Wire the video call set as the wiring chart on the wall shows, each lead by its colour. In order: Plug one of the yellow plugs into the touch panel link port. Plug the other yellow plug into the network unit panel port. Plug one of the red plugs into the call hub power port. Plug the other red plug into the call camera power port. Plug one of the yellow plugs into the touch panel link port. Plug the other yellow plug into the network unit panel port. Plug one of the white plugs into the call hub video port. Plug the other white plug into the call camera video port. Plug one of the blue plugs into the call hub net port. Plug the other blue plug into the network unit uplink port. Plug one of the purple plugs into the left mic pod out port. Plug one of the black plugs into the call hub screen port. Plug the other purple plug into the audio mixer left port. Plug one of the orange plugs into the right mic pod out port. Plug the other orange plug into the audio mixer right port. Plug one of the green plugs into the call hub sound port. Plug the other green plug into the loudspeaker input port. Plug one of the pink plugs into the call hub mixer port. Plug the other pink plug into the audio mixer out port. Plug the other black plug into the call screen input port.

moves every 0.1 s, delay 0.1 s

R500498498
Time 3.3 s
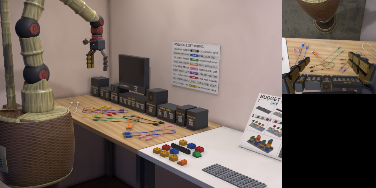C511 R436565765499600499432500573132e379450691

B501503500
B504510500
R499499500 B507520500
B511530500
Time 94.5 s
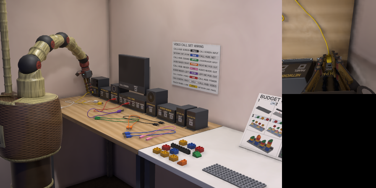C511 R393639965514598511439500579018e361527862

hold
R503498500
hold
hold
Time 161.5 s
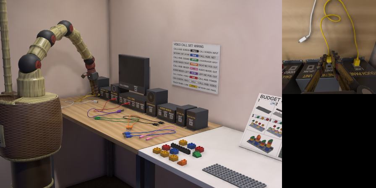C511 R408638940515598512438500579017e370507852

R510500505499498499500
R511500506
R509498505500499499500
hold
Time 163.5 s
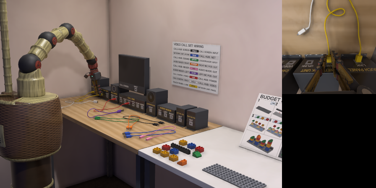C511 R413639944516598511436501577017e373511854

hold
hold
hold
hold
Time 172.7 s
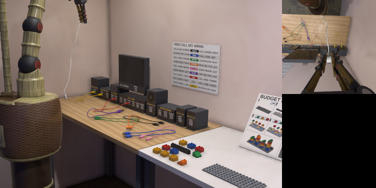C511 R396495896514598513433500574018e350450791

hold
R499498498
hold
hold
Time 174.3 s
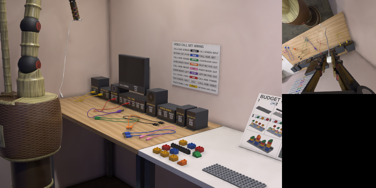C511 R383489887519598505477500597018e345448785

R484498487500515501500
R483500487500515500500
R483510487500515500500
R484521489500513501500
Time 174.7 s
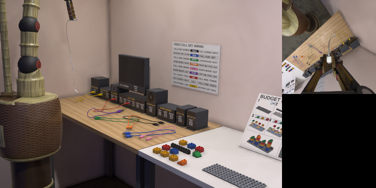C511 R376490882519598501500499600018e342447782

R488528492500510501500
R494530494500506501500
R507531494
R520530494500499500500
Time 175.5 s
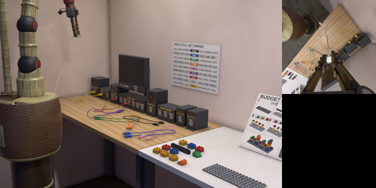C511 R386521877517598498509500600018e343447778

R540551492500495499500
R540552492501494499500
R539553492501492498500
R538554492500491498500
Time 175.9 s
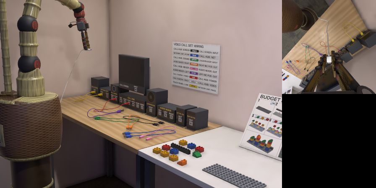C511 R404544874517599500502500600018e348448782

R537557492500489499500
R536559493501487499500
R534561493501485499500
R533562493501484498500
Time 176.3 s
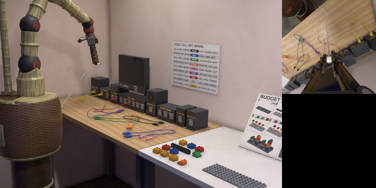C511 R420570872517598503484500599017e357453790

R532563493501483498500
R532563493501483499500
R532563493501483499500
R532563494501483499500
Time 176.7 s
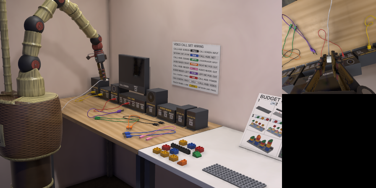C511 R436602870516598508458500591017e374465803

R532563494501483499500
R532561496501484498500
R528555502501489498500
R524545509500495498500
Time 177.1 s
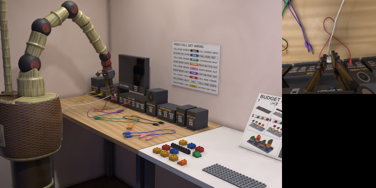C511 R448626869514598511440499580017e388477810

R521531512500498499500
R518518513501499499500
R515506511
R511500508
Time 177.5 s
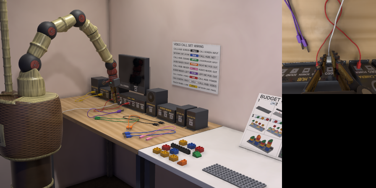C511 R457639874514598512438500579017e398490817

R507498504
R503498502
hold
hold
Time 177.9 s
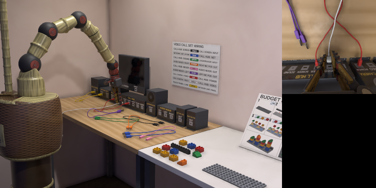C511 R459639876515598512438500578017e399492819

hold
hold
hold
hold
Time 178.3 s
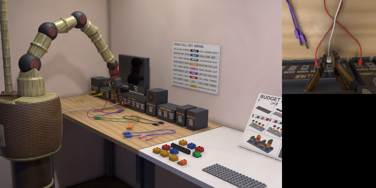C511 R459639876515598512438500578017e399492819

hold
hold
hold
hold
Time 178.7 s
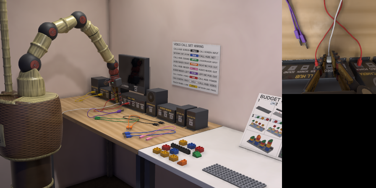C511 R459639877515598512438500578017e399492819

hold
hold
hold
hold
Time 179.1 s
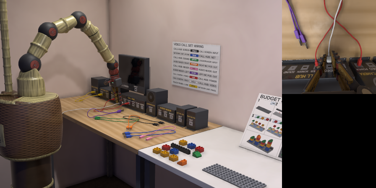C511 R459639877515598512438500578017e399492819

hold
hold
hold
hold
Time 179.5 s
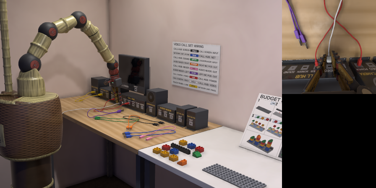C511 R459639877515598512438500578017e399492819

hold
hold
hold
hold
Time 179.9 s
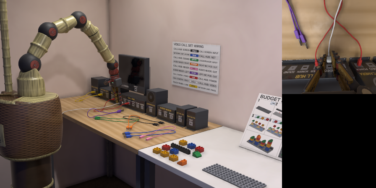C511 R459639877515598512438500578017e399492819

hold
hold
hold
hold
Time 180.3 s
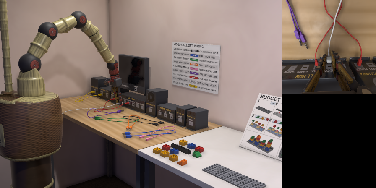C511 R459639877515598512438500578017e399492819

hold
hold
hold
hold
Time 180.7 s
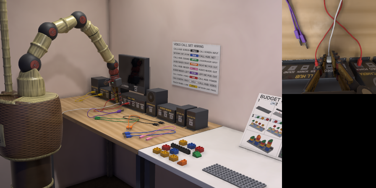C511 R459639877515598512438500578017e399492819

hold
hold
hold
hold
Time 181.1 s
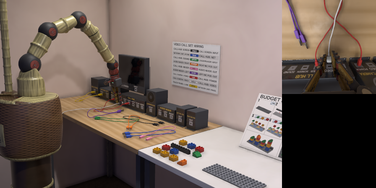C511 R459639877515598512438500578017e399492819

hold
hold
hold
hold
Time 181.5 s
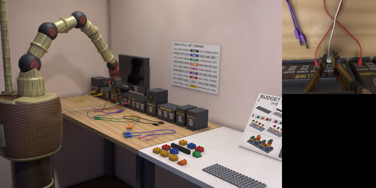C511 R459639877515598512438500578017e399492819

R505497503500499498500
R509496506500499497500
R510497507
R507499505
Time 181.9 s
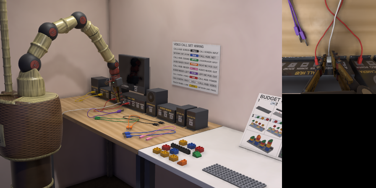C511 R462638879517598512437501578017e399493819

R505498503
hold
hold
hold
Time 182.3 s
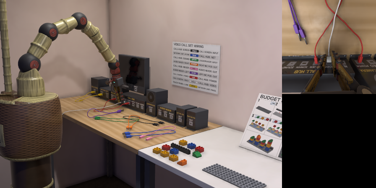C511 R462638879516598512437501578017e400494820

hold
hold
hold
hold
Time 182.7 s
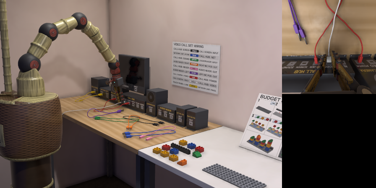C511 R462638879516598512437501578017e400494820

hold
hold
R507499503
R509499506
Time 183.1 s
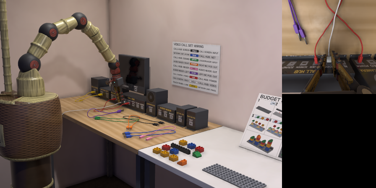C511 R462638879516598512437501578017e400494820

R509499505
hold
R503499500
R499499498
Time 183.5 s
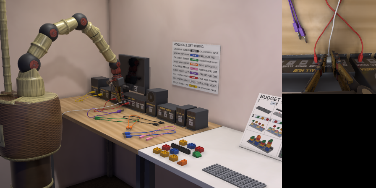C511 R463638880516598511437501578017e401495821

R499499497
hold
R499498497
hold
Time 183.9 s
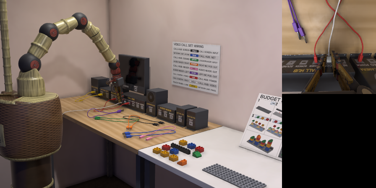C511 R463638880517598512437501578017e400494820

hold
hold
hold
hold
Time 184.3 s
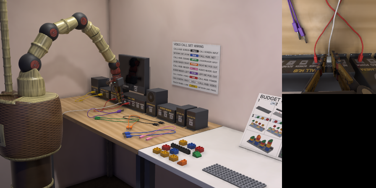C511 R463638880517598512437501578017e400494820

hold
hold
hold
hold
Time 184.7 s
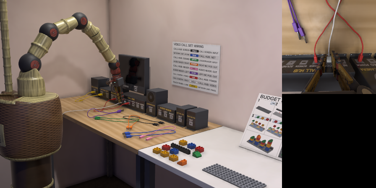C511 R463638880517598512437501578017e400494820

hold
hold
hold
hold
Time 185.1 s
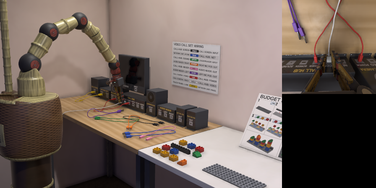C511 R463638880517598512437501578017e400494820

R500498498
R500498498500500500514
hold
hold
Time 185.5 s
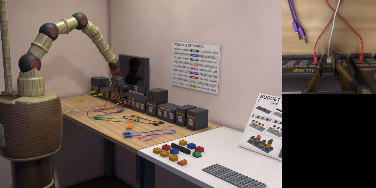C511 R463638880517598512437501578017e400494820

hold
hold
hold
R500499499
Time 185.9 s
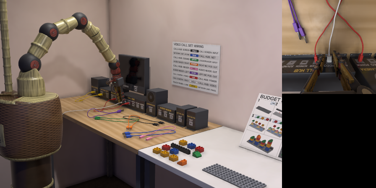C511 R463638880517598512437501578032e400494820

hold
R499496498
R495483496
R490468492
R484454488500501500500
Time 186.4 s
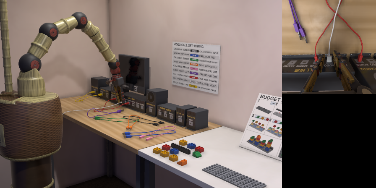C511 R463636879517598512437501578032e399492819

R475450484499501501500
R462461479498502503500
R450478473498503504497
R444492469497503504500
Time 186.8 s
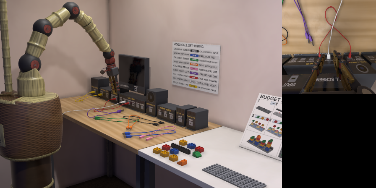C511 R452618873516598511439501579032e388477810

R442497469497503504500
R441499468497503505500
R441499467497503505500
R441500467498503505500
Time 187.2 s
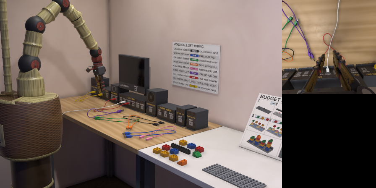C511 R427616859512599507442501582029e375467802

R441501468498503505500
R441506468497504505500
R444514470497503505497
R453526474498502505500
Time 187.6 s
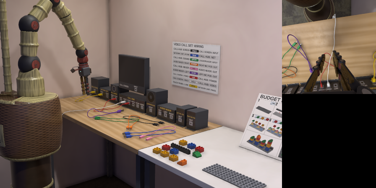C511 R402617845507600504447501585029e363461795

R463534479499502504500
R474532484499502503500
R484523490
R492512494
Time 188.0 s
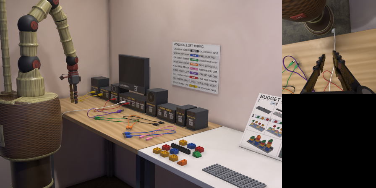C511 R385630836503600501449501586026e362465799

R497504497
hold
hold
R487507500
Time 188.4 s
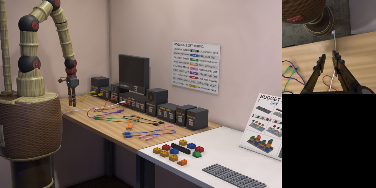C511 R383633835502600501449500586026e363467801

R475516501500499501496
R470521502
R472521502
R481520500
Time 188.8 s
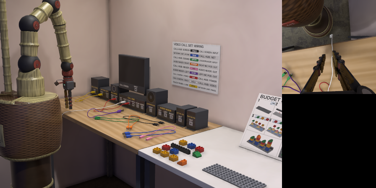C511 R375640836502600501449500586026e361471807

R491517499501499501476
R498509499
R500502498
hold
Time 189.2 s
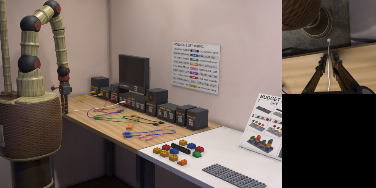C511 R370647836501600501448500585012e361476813

hold
hold
hold
hold
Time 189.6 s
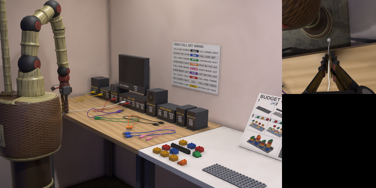C511 R370647836501600501448500585002e361476814

R500496499
R501483500500502500500
R502469501500503500500
R503458502500504500500
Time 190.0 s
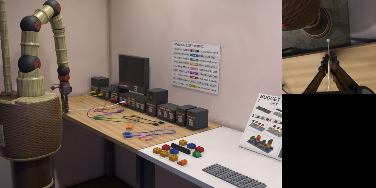C511 R370644836501600501449500586002e360474811

R505453504500505500500
R507452508499506500500
R508453511499507500500
R510454515500509500500
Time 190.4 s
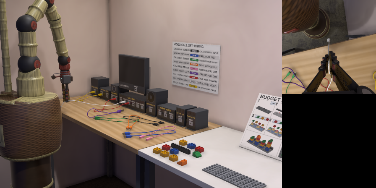C511 R372626838501600501455499590002e354462797

R510457519500512500500
R508465528499516501500
R505474537499520501500
R502485543500523500500
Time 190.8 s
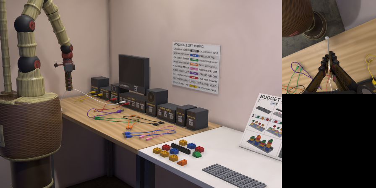C511 R376607849501600500476500597002e350456791

R500494545501525500500
R498497546501525500500
R497497546501526500500
R498498545501526500500
